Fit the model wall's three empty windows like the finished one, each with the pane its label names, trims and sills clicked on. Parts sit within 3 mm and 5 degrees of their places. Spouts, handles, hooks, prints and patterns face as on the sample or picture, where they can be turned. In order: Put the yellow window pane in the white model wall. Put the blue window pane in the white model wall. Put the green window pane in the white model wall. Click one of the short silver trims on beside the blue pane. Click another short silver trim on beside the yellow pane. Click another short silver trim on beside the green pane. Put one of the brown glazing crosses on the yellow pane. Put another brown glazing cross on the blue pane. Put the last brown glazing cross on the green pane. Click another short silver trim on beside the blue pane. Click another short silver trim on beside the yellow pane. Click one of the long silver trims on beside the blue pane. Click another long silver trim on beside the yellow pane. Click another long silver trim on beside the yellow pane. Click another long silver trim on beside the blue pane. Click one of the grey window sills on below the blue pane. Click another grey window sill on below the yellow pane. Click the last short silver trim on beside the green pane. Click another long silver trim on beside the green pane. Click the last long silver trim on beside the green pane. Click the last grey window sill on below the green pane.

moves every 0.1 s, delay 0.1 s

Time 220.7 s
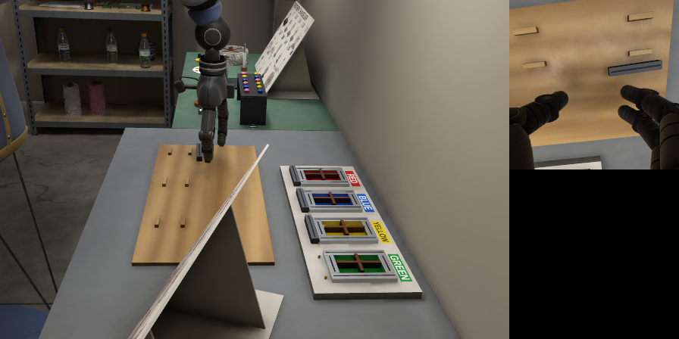C526 R478623537500600501508499600070t500453676i515545678m485546678e452497436

R477505535501485500500
R483506525501487500500
R489504515500491500500
R495502508500495500500
R498500503
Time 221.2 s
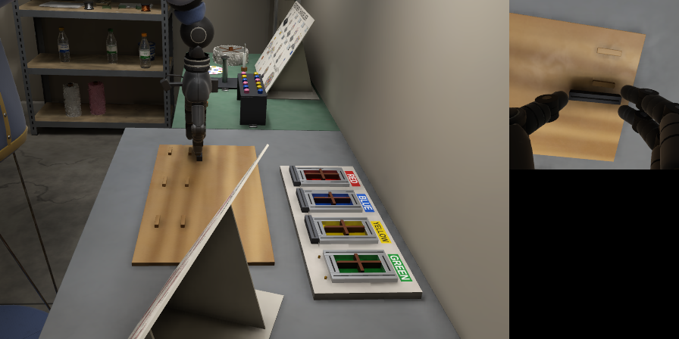C526 R469626551500600501485499599070t500453676i515545678m485546678e454496450

hold
hold
R499501501
R499504501
R499505501
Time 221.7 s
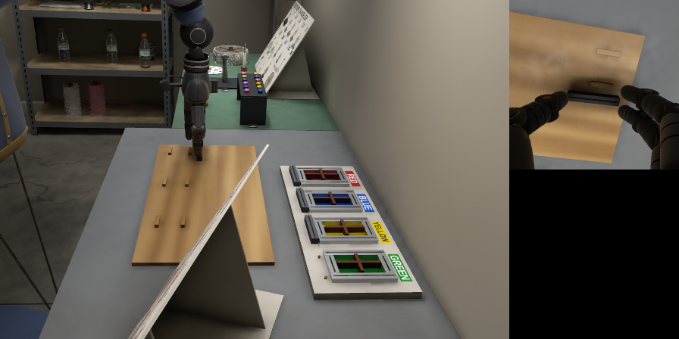C526 R469626551500600501484499599070t500453676i515545678m485546678e454497451

R499505501
R499504501
R499503501
hold
R499500500501499500500
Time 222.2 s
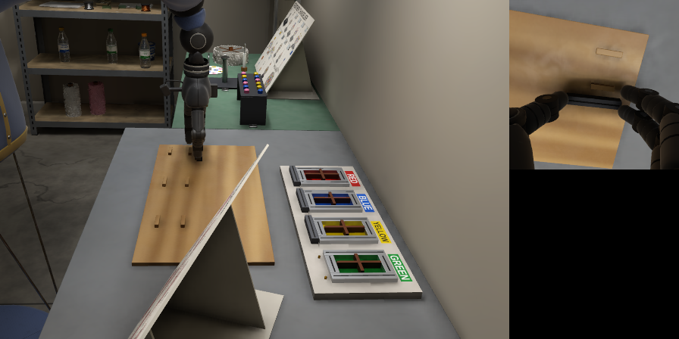C526 R469629551500600501484499599070t500453676i515545678m485546678e455499451

Rt500508500i500492500m500491500
R500500501500500500500t500512500i500488500m500488500
Rt500512500m500488500
Rt500506499i500497499m500495499
Rt500507498i500497498m500492498
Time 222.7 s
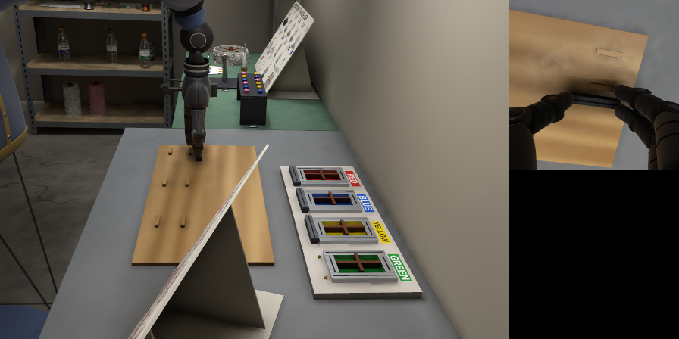C526 R469628551500600502484498599055t500461677i515535678m485541679e455499451

Rt500512497i500494498m500488497
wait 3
Rm500487498
hold
hold
R499499501
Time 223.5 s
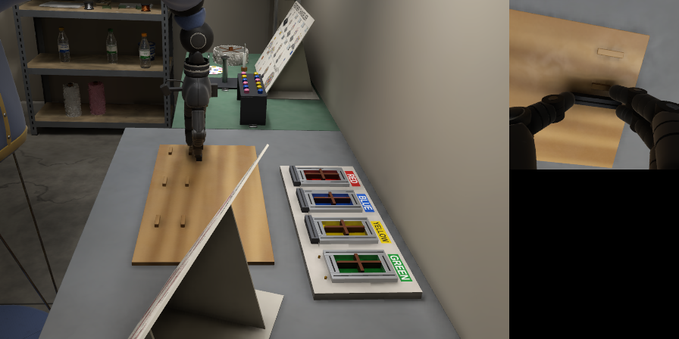C526 R469629551500600502484498599051t500462676i515529676m485542678e455499451

R499496501
R499491501
R499486500e496491497
R502484495e495489494
R506485489
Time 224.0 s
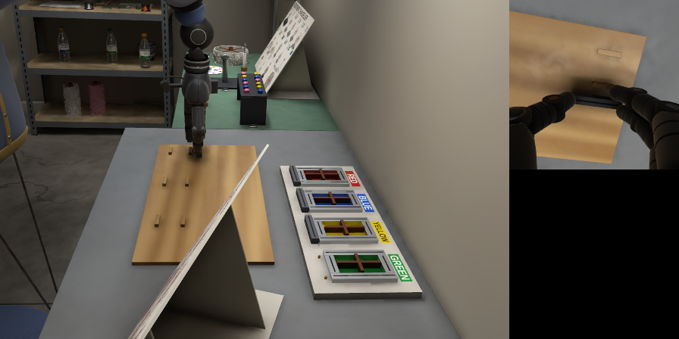C526 R469625551500600502484498599051t500463676i515529676m485543679e454496450

R513488478
R518490467
R522494458e492496464
R525498454
R526499454
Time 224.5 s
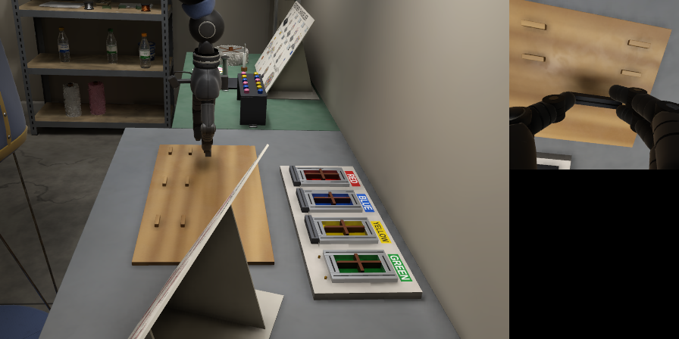C526 R477620536500600502484498599051t500463676i515529676m485543679e450492436

R526499454
R526499454e491501468
R526499453e490500470
R525498454e490501471
R526498453e491503473
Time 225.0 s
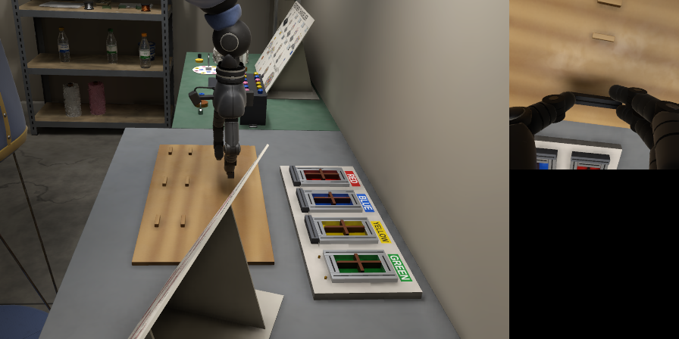C526 R491620510499600502484498599051t500463676i515529676m485543679e445493417

R526499453e491503475
R526499454e491503477
R526499454e492504479
R526499454e493505480
R526499454e493504483
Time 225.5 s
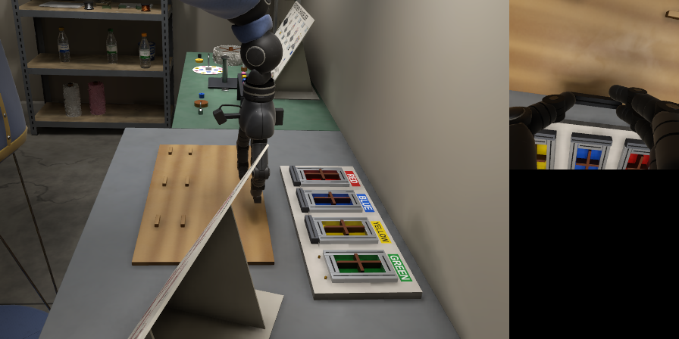C526 R505620483499600502484498599051t500463676i515529676m485543679e439494403

R526499453e494504485
R526498454e495505487
R525498454e497508487
R526499453e499518483
R526500454e501520485
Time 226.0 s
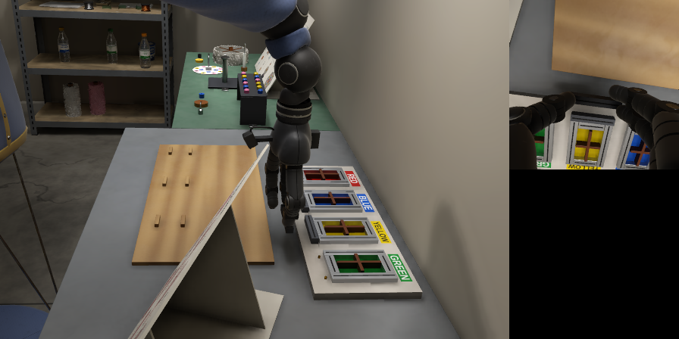C526 R520620456499600502484498599051t500463676i515529676m485543679e435496394

R523504457499501499500e502515491
R520505464e503510497
R514506475
R508504486
R503501494
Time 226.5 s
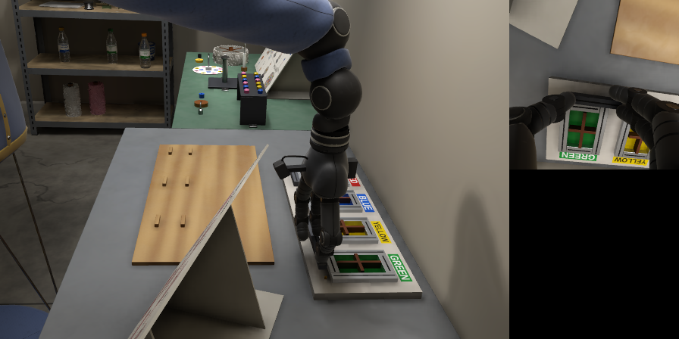C526 R531622435499600502484498599051t500463676i515529676m485543679e435503389

hold
hold
hold
R499499501
R499501501
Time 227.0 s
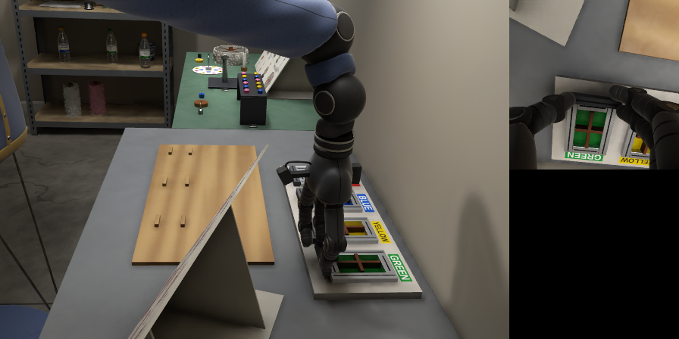C526 R532623433500600502484498599051t500463676i515529676m485543679e436503389

R500502501
R500502502
R500503502
R500503501
R499503501
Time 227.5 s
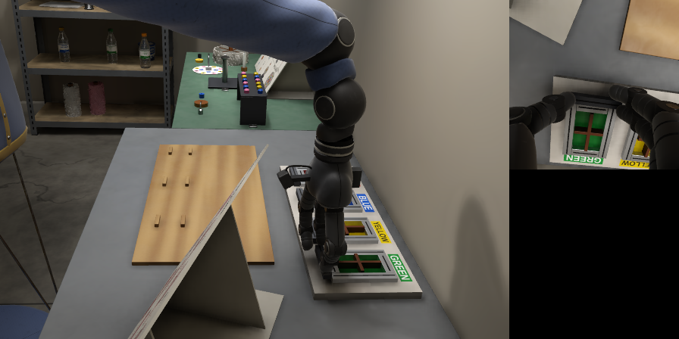C526 R533625433500600502484498599051t500463676i515529676m485543679e436504389

R499504501
R499504501
R499504501
R499507501
R499509501
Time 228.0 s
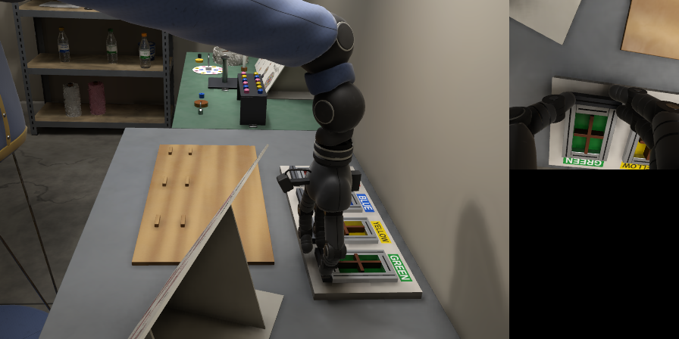C526 R533626433500600502484498599051t500463676i515529676m485543678e436505389

R499510501
R500512501
R500514501e505516498
R500516501e506521496
R500518501e505520496
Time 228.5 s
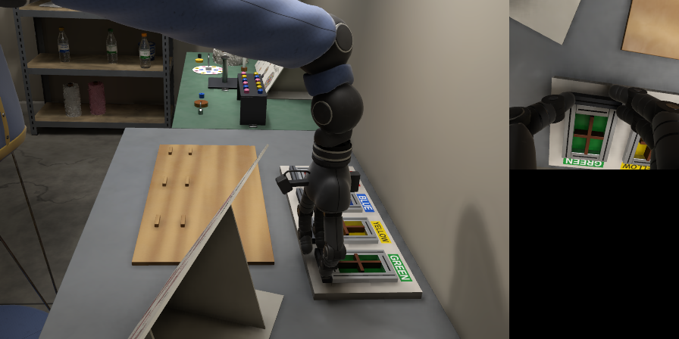C526 R533627433501600501484499599051t500463675i515529676m485543677e437507388

R500500501500500500500e501499502
R500499501500500501500
hold
hold
hold
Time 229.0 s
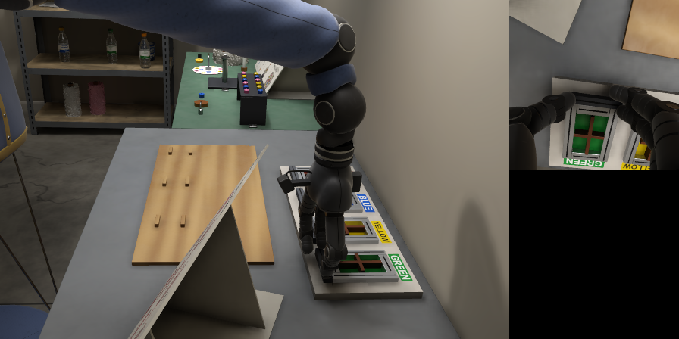C526 R533627433500600502484498599051t500463676i515529676m485543678e437507388

hold
R499499502
R499498502
R499496502
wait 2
R498495501
hold
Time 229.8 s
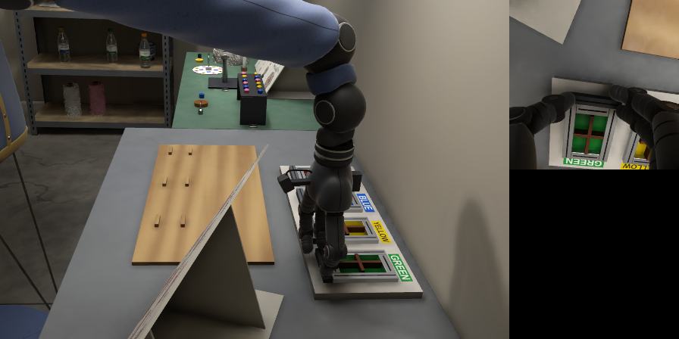C526 R533627433500600502484498599051t500463676i515529676m485543679e437507388

R499495501
hold
hold
hold
Rt500512498i500493499m500487498
R499500501t500490503i500508502m500506502
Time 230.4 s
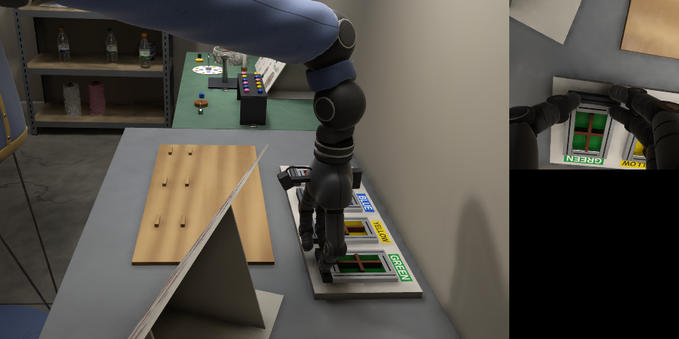C526 R533625433500600502485498599036t500471674i515529676m485531677e436506388

Rt500480503i500517502m500516502
hold
hold
hold
Rm500502500
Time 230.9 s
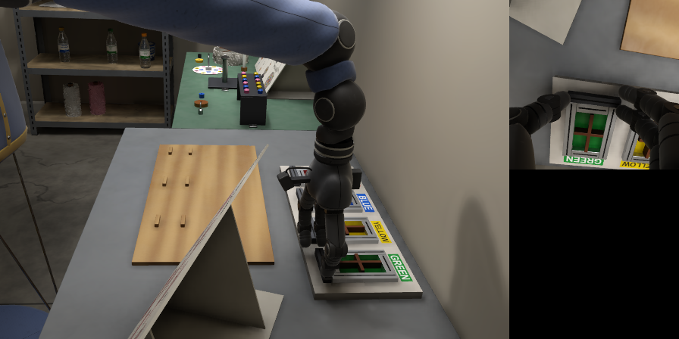C526 R533626433500600502484498599066t500455677i515543678m485543678e436506388

Ri500501500
R499498501
R499497501
hold
R499496501
R499493501
R499489501t500504500i500496500m500496500
